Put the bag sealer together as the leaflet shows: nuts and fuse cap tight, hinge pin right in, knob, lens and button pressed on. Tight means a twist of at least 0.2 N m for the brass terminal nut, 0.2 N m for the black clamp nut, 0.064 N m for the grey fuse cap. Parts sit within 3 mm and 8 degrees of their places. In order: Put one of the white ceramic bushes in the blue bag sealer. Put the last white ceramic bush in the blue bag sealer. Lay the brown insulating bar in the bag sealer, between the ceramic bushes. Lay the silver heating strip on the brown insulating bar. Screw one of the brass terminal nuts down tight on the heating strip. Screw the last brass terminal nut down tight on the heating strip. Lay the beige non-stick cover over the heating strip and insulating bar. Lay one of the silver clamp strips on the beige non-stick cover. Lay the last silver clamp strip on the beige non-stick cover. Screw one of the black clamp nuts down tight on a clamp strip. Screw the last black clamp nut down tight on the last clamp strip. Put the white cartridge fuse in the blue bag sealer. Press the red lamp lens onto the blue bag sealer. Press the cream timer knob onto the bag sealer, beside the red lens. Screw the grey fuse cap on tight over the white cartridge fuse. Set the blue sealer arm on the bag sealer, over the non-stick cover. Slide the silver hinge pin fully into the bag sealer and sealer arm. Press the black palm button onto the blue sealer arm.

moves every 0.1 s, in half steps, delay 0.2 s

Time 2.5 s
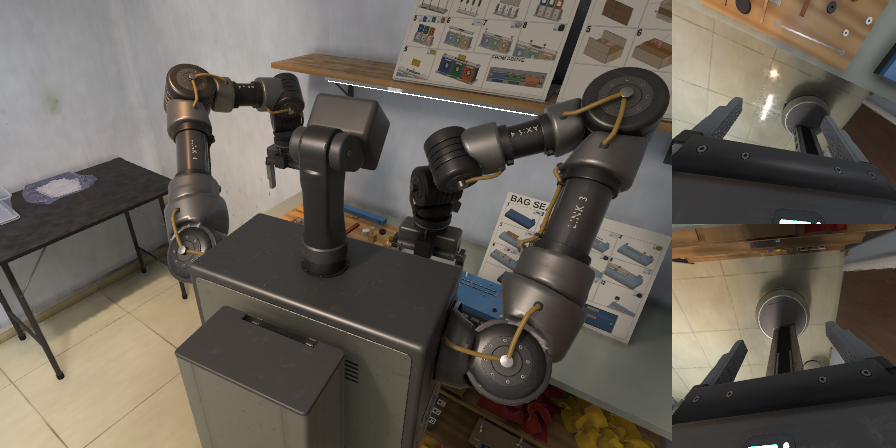C531 R546641423500600500589500454110e602548402 L468641527500600500589500455110e422562486

hold
R500494500 L500494500
R500480500e500482500 L500480500e500482500
R500464500e500464500 L500464500e500464500
R499458498e499456503 L499458498e500456500
R501464497e499462503 L499464498e498462501
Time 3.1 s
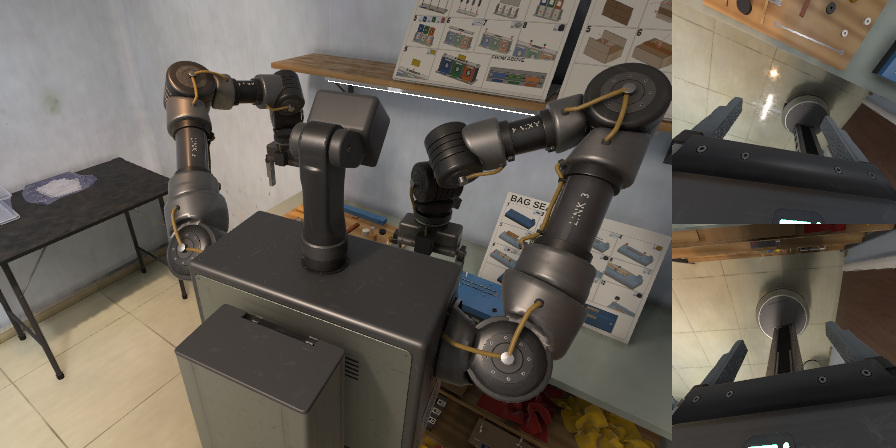C531 R546636424500600500589500454110e602544402 L468637528500600500589500455110e422558486

R500478500e499476503 L500478500e498478501
R500494500
hold
hold
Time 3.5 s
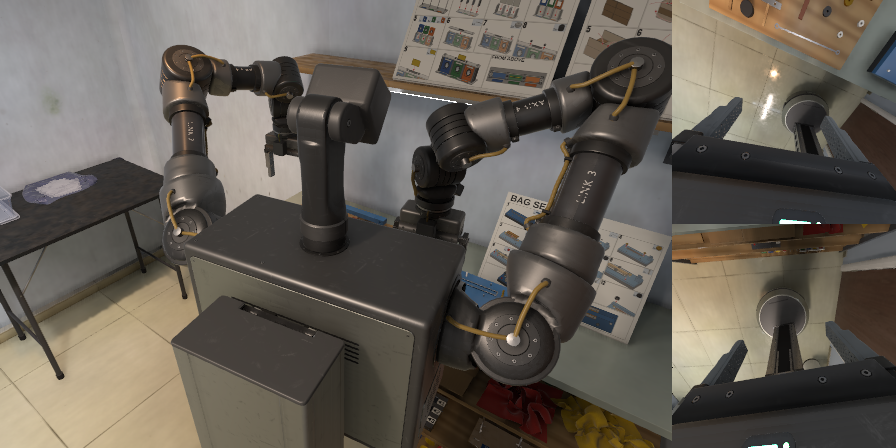C531 R546631423500600500589500454110e602539402 L468632528500600500589500455110e422553486

R500498500
hold
B500500502
B500500508
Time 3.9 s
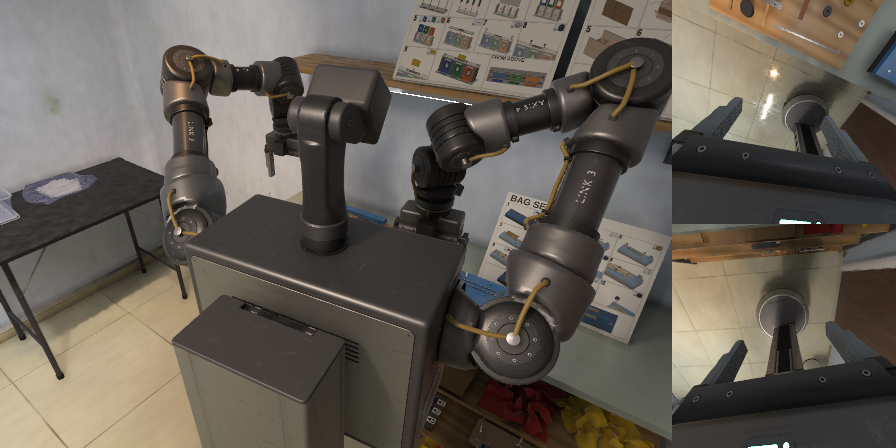C531 R546631423500600500589500454110e602539402 L468632527500600500589500455110e422553486

L500500500 B500500516
B500500525
L496500500 B500500533
B500500541
